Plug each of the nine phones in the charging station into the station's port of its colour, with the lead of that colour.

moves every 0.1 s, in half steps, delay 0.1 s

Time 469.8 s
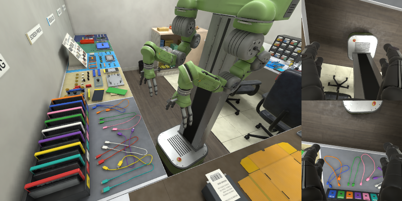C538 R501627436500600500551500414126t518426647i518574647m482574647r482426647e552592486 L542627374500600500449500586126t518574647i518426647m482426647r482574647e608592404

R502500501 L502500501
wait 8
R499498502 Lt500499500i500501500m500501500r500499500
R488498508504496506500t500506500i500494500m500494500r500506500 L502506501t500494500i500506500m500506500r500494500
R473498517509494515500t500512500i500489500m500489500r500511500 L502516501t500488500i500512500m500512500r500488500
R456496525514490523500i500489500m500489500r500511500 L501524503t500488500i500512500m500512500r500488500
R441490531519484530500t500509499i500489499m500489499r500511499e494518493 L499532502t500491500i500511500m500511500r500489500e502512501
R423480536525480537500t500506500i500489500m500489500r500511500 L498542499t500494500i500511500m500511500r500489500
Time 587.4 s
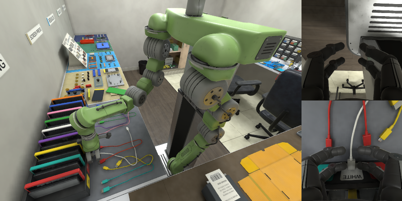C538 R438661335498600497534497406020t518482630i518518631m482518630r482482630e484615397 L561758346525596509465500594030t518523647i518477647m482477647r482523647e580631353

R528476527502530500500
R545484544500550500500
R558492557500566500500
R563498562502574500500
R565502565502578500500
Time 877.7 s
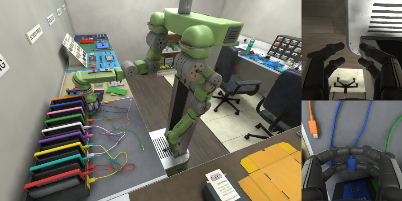C538 R413667422522598498520493402000t519492630i518504630m482514630r482485630e468606460 L562758397525596509465500594030t518523647i518477647m482477647r482523647e581630404

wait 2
R500498500t500498499i500501499m500499499r500501499
Rt500492500i500509500m500503500r500498500
Rt500488502i500515500m500506500r500496500
Rt500490501i500515501m500506501
Rm500507501r500497500
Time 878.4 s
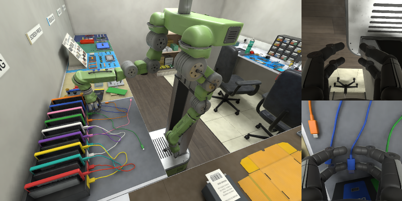C538 R413667422522598497520493402015t519483631i518514630m482515629r482482630e468606460 L562758397525596509465500594030t518523647i518477647m482477647r482523647e581630404

Rt500499499i500504500m500507501
Rm500507502
hold
Rm500506502
R501498496502500500500
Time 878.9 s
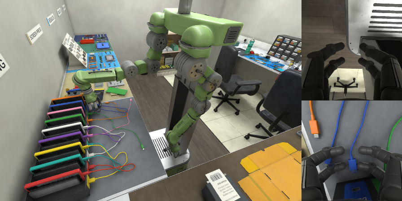C538 R413667423522598497520492402024t518480630i518520630m482519630r482480630e468606460 L562758397525596509465500594030t518523647i518477647m482477647r482523647e581630404

Rm500506501
R501496496
R501490496m500506501
R500484498
R500474498501500506500m500504501
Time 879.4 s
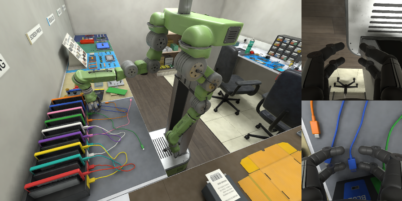C538 R413666422522598497520493402024t518480630i518520630m482522631r482480630e468605460 L562758397525596509465500594030t518523647i518477647m482477647r482523647e581630404

R502468500501500515500m500502501
R508470502502500525500m500498499
R512476503503500532500m500496499
R512484501502500527500
R508490502502500519500
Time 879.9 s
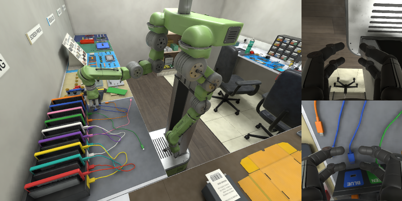C538 R414659422502600498521498402024t518480630i518520630m482522631r482480630e477608462 L562758397525596509465500594030t518523647i518477647m482477647r482523647e581630404

R504496501m500498500
R500500500501500502500
Re500512500
hold
hold
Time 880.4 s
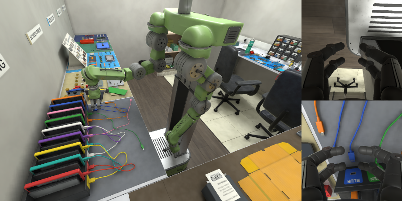C538 R414659422496600499521500402024t518480630i518520630m482520631r482480630e481610463 L562758397525596510465500594030t518523647i518477647m482477647r482523647e581630404

R500508502501492494500
R495520503503484486500
R493532504504480483500
R493540502504482484500
R496534501502488490500
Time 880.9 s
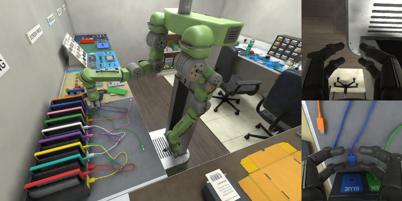C538 R414664423506600502532500405024t518480630i518520630m482520631r482480630e476610461 L562758397525596509465500594030t518523647i518477647m482477647r482523647e581630404

R500522500
hold
R503502503
hold
hold
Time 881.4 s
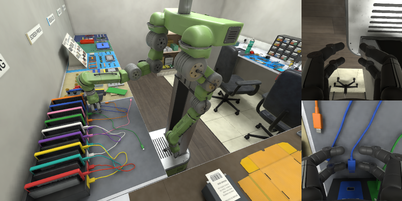C538 R413668423508600503535500407024t518480630i518520630m482520631r482480630e474611460 L562758397525596509465500594030t518523647i518477647m482477647r482523647e581630404

Rt500502500i500497500m500497500r500502500
Rt500504500i500495500m500495500r500505500
Rm500495500
Rt500504500i500495500m500495500r500505500
Ri500495500m500495500r500505500
Rt500503500i500495500m500499500r500500501
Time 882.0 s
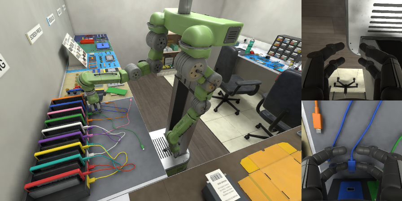C538 R413668423508600503536500407014t519485630i518515630m482515631r482484631e474611460 L562758397525596509465500594030t518523647i518477647m482477647r482523647e581630404

Rt500503500i500495500m500500499r500499500
Rt500504500i500495500
Rt500504500i500495500
Rt500504500i500495500
Rt500503500i500495500
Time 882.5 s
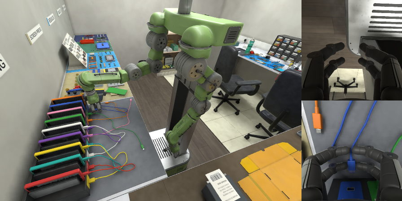C538 R413668423508600503536500407002t519490630i518508631m482515630r482483631e474611460 L562758397525596510465500594030t518523647i518477647m482477647r482523647e581630404

Rt500503500i500495500
Rt500503500i500495500
Rt500504500i500495499
Rt500504499
Rt500503497i500493495m500495498r500505498
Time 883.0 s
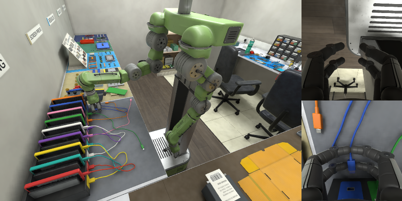C538 R413668423508600503536500407000t518492632i518505633m482515630r482483631e474611460 L562758397525596509465500594030t518523647i518477647m482477647r482523647e581630404

Rt500510492i500482487m500485492r500516491
Rt500516487i500474478m500476484r500525484
Rt500519485i500472475m500474482r500526482
Ri500471474m500475482
hold
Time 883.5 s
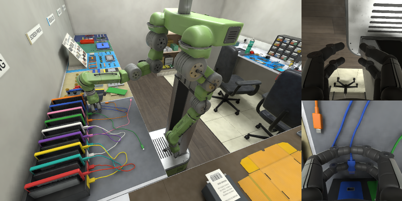C538 R413668423508600503536500407000t518492631i518505632m482513630r482485630e474611460 L562758397525596510465500594030t518523647i518477647m482477647r482523647e581630404

hold
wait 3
R506494499500494500500
R511490497500486500500
R524488495500470500500
R537486492500454500500
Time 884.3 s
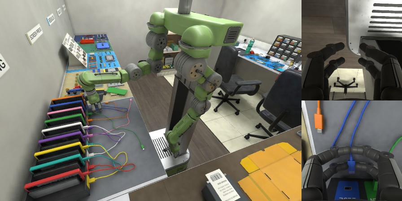C538 R415667422508600504543500410000t518492631i518505633m482513630r482485630e475611460 L562758397525596509465500594030t518523647i518477647m482477647r482523647e581630404

R548490489500440500500
R553498486500432500500
R546506487500436500500
R538510489500446500500
R527512492500462500500
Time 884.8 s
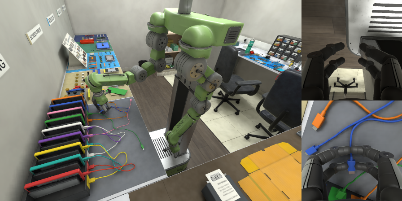C538 R427666419504600507584500446000t518492631i518505633m482513630r482485630e483614461 L562758397525596510465500594030t518523647i518477647m482477647r482523647e581630404

R515510496500480500500
R506504499500492498500
R502500500e500510498
Re500510500
R502500500
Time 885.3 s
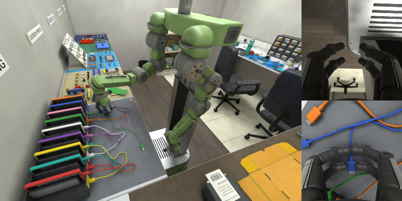C538 R430668418504600508591500459000t518492631i518505633m482513630r482485630e486617461 L562758397525596509465500594030t518523647i518477647m482477647r482523647e581630404

R502500500
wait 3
Rt500516487i500475478m500478485r500523485
Rt500504493i500491489m500489493r500512493
Rt500492499i500509497m500503500r500499500
Rt500488499i500515498m500507501r500495501
Rt500487502i500518500m500508501r500494501
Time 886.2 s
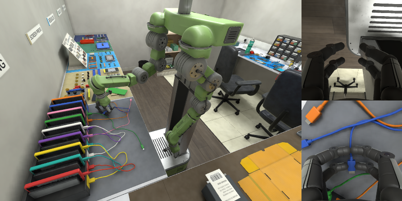C538 R430668418504600508591500459000t518491629i518505630m482513630r482485630e486618461 L562758397525596510465500594030t518523647i518477647m482477647r482523647e581630404

Rt500493501i500511502m500507501r500494501
Rm500502500r500498500
hold
Rt500501500i500499500
R500498500m500499500
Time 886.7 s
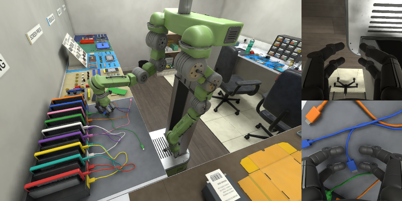C538 R430668418504600508591500459025t518479631i518521631m482521630r482479631e486618461 L562758397525596510465500594030t518523647i518477647m482477647r482523647e581630404

R500496500
hold
R501492502
R501484502500500502500
R501478502495500503500
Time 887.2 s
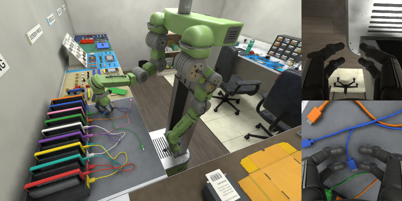C538 R430667418504600508591500459024t518480631i518520631m482520630r482480631e486617461 L562758397525596510465500594030t518523647i518477647m482477647r482523647e581630404

R503474505488500505500
R503478505484500506500
R503488505484500506500
R501494502490500506500
hold
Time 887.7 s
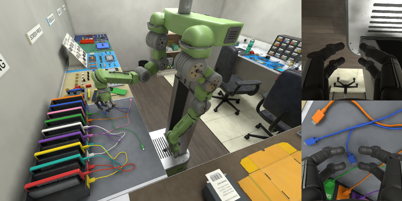C538 R430662419498600497591500459024t518480631i518520631m482520630r482480631e490618466 L562758397525596509465500594030t518523647i518477647m482477647r482523647e581630404

R500500500498500500500
hold
hold
R500504502500486500500
R496510501500468500500
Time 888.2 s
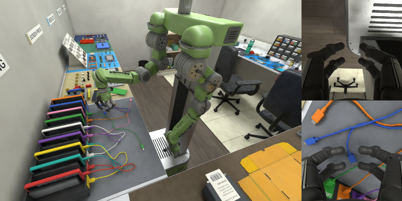C538 R430662419498600496592500460024t518480631i518520631m482520630r482480631e490619466 L562758397525596509465500594030t518523647i518477647m482477647r482523647e581630404

R492520500500456500500
R490526500500452500500
R494526501500464500500
R498522501500484500500
R502514500
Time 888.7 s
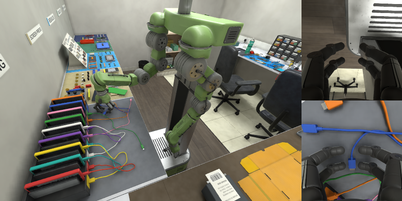C538 R428668419500600495600499494024t518480631i518520631m482520630r482480631e488622466 L562758397525596510465500594030t518523647i518477647m482477647r482523647e581630404

R502504500500500502500
hold
hold
Rt500503500i500497500m500497500r500503500
Rt500504500i500495500m500495500r500505500
hold
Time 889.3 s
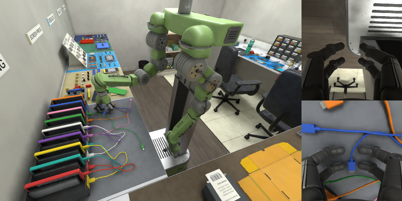C538 R428669418500600495600500494021t518481630i518519630m482519630r482481631e489623466 L562758397525596509465500594030t518523647i518477647m482477647r482523647e581630404

Rt500503500i500495500m500495500r500505500
Rt500503500i500495500m500495500r500505500
Rm500498500r500501500
Rt500503501i500495501m500501500
Rt500504500i500495500r500500499
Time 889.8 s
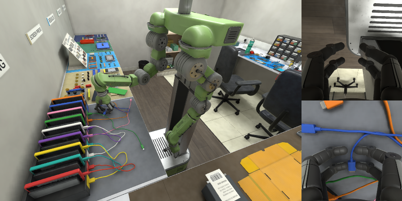C538 R428669419500600495600500494010t518486630i518512630m482515631r482485631e489623466 L562758397525596509465500594030t518523647i518477647m482477647r482523647e581630404

Ri500495500
Rt500504500i500495500
Rt500504500i500495500
Ri500495500
Rt500504500i500495500
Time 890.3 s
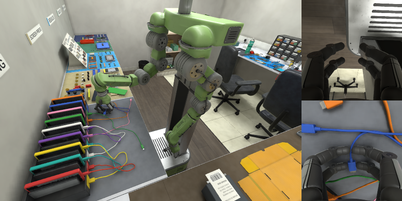C538 R428669418500600495600500494001t518491631i518507631m482516631r482484631e489623466 L562758397525596509465500594030t518523647i518477647m482477647r482523647e581630404

Ri500494500
Rt500504499
Rt500501498i500497498m500498499r500502499
Rt500508494i500487491m500487493r500513494
Rt500514488i500478482m500477485r500522486
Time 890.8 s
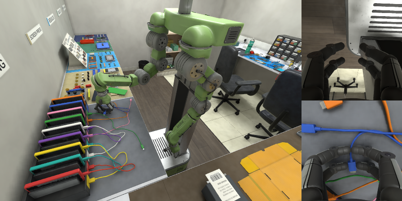C538 R428669418500600496600500494000t518491631i518506631m482516631r482485630e489623466 L562758397525596509465500594030t518523647i518477647m482477647r482523647e581630404

Rt500518486i500473477m500473481r500526481
Ri500475480
Rt500516488m500475482r500526482
Ri500477481
hold
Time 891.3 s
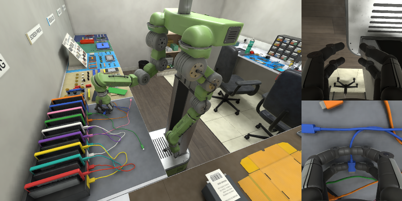C538 R428669419500600495600500494000t518494629i518503629m482513630r482486630e489623466 L562758397525596509465500594030t518523647i518477647m482477647r482523647e581630404

hold
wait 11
R500486500
R500470502500502500500
R499456504500510500500
R496452507502524500500
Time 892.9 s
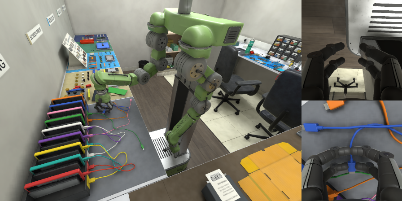C538 R428665419500600495600500492000t518494629i518503629m482514630r482486630e488622466 L562758397525596509465500594030t518523647i518477647m482477647r482523647e581630404

R486466513502548499500
R480486516502570499500e488484499
R475496519502584499500e488490499
R473500518502588499500
R471502516502588499500
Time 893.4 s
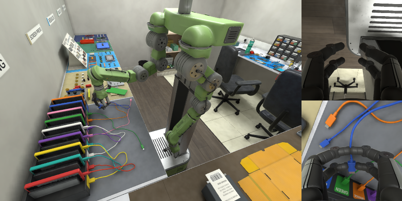C538 R423659422499600498580500439000t518494629i518503629m482514630r482486630e486616465 L562758397525596509465500594030t518523647i518477647m482477647r482523647e581630404

R470504511502582499500
R468512505500560500500
R467518498500538500500
R474516496500518500500
R483508496
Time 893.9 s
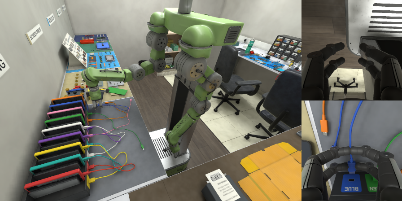C538 R415662424500600500534500406000t518494629i518503629m482514630r482486630e480613464 L562758397525596509465500594030t518523647i518477647m482477647r482523647e581630404

hold
hold
hold
hold
hold
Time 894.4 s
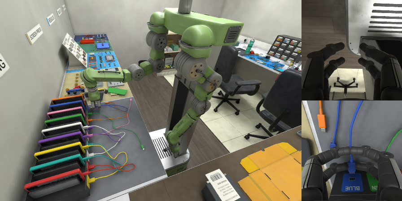C538 R413663423499600500534500406000t518494629i518503629m482514630r482486630e478613463 L562758397525596509465500594030t518523647i518477647m482477647r482523647e581630404

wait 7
R498500500500500502500
R494500499499500504500
R492500498499500504500
R492500498499500504500
R494500499497500503500
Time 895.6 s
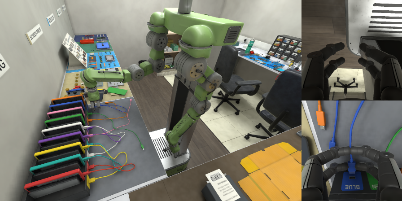C538 R412663423497600499534500406000t518494629i518503629m482514630r482486630e478613463 L562758397525596509465500594030t518523647i518477647m482477647r482523647e581630404

R495500497497500505500
R494500499499500506500
R492498498499500504500
R492498498
R492500498500500502500
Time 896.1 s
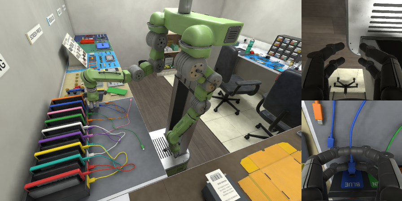C538 R410664422493600498534500406000t518494629i518503629m482514630r482486630e478614463 L562758397525596509465500594030t518523647i518477647m482477647r482523647e581630404

R493500496
R493498496
R491498496
R489498495
R489498495
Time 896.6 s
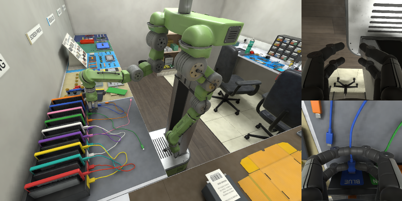C538 R407664421493600498534500406000t518494629i518503629m482513630r482486630e477614462 L562758397525596509465500594030t518523647i518477647m482477647r482523647e581630404

R487498495
R483498494
R481498493
hold
hold
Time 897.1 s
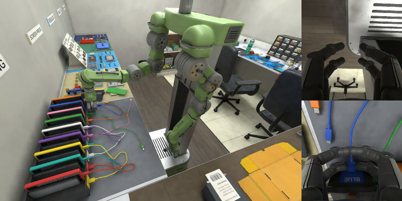C538 R406664421493600498534500406000t518494629i518503629m482514629r482486630e475613461 L563758397525596509465500594030t518523647i518477647m482477647r482523647e581630404

R490498498
R492498498
R496500499
R498500500
hold
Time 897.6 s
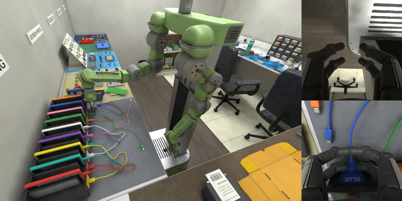C538 R406664421492600497534500406000t518494629i518503629m482514630r482486630e475614461 L562758397525596509465500594030t518523647i518477647m482477647r482523647e581630404

R498498500
hold
hold
R500500500
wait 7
Rt500515489
Rt500510493i500484488m500481488r500520488
Rt500498498i500501497m500493496r500507496
Rt500489502i500513501m500503500r500497500
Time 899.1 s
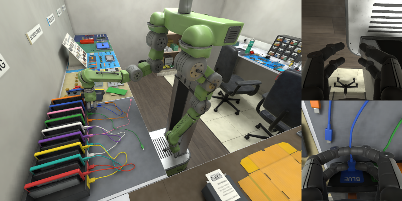C538 R406664421493600497534500406000t519493629i518503629m482514630r482486630e476614461 L562758397525596509465500594030t518523647i518477647m482477647r482523647e581630404

Rt500488503i500516502m500505501r500496501
Rt500489503i500516503m500506502r500496501
Rt500496500i500508501m500504501r500497501
Rt500500499i500502500m500501500r500499500
Ri500499500
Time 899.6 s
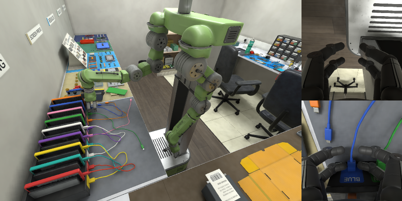C538 R406664421493600497534500406022t519481630i518519631m482519631r482481631e476614461 L562758397525596510465500594030t518523647i518477647m482477647r482523647e581630404

hold
Ri500499500
hold
R504498501
R504490501
R506482501
R518476494500494500500
R533474481500484500500
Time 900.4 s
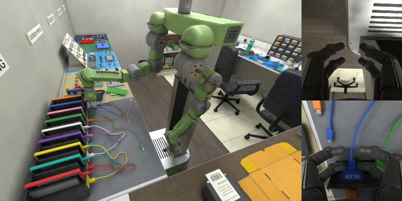C538 R407661421493600497535500406021t519482630i518519631m482519630r482482631e476613462 L562758397525596509465500594030t518523647i518477647m482477647r482523647e581630404

R554480466500472498500
R571488453500462498500
R581496446500456498500
R586500443500454498500
R586500441500454498500
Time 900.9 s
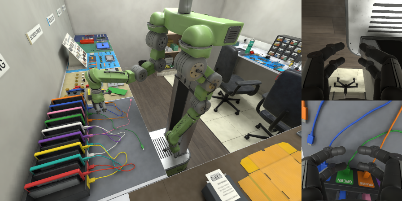C538 R424658409494600496562500422021t519482630i518518631m482519630r482482631e484613460 L562758397525596509465500594030t518523647i518477647m482477647r482523647e581630404

R585500440500454498500
R583500440500452498500
R583500440500452498500
R583500440500454498500
R583500438500454498500
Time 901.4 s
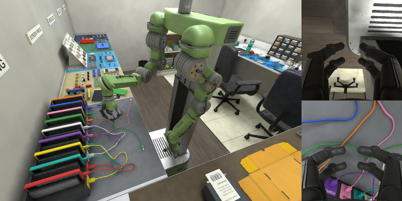C538 R447658393497600495590501456021t519482630i518518631m482519630r482482631e492614457 L562758397525596509465500594030t518523647i518477647m482477647r482523647e581630404

R583500438498454500500
R583500438498454500500
R583500438500454498500
R582500435500452498500e517500457 Le498500500
R580500435500452498500
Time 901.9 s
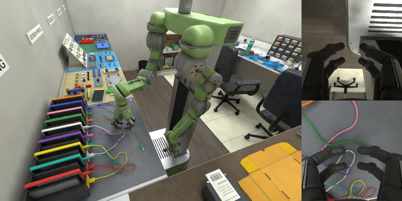C538 R470658375499600495600501499021t519482630i518518631m482519630r482482631e498613449 L562758397525596509465500594030t518523647i518477647m482477647r482523647e581630404

R580500435500454500500
R579498439500456500500
R571500443498460500500
R554500457498470500500
R535500474498480500500
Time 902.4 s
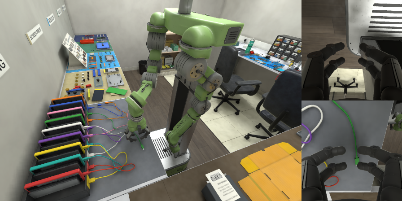C538 R490659358501600496592500539021t519482630i518518631m482519630r482482631e503611436 L562758396525596510465500594030t518523647i518477647m482477647r482523647e581630404

R517498490
hold
hold
hold
hold
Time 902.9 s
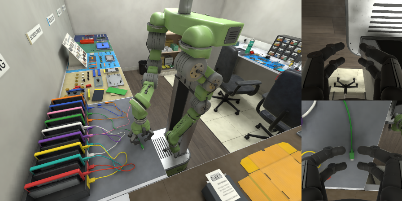C538 R493659356502600496590500544021t519482630i518518631m482519630r482482631e505611433 L562758397525596510465500594030t518523647i518477647m482477647r482523647e581630404

hold
R498498501
hold
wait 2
R500514502500498500500
R501530502
